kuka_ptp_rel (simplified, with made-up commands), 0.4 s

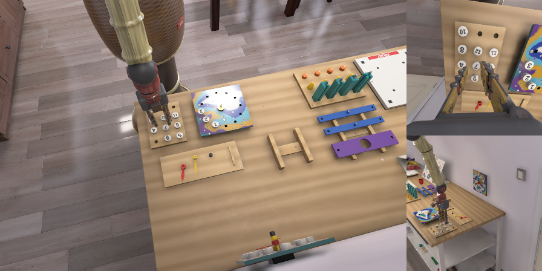R joints 59 32 44 90 3 14 -14, 283 -423 71, 1 0 -100, 74 67 1, 35. Torso joints 415. Base. Camera 617 -806 884, -18 41 -89, 94 34 -3

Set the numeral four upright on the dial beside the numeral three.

PTP_REL {A1 3.32, A2 2.63, A3 0.11, A4 -2.35, A5 0.11, A6 -0.53, A7 -0.58}
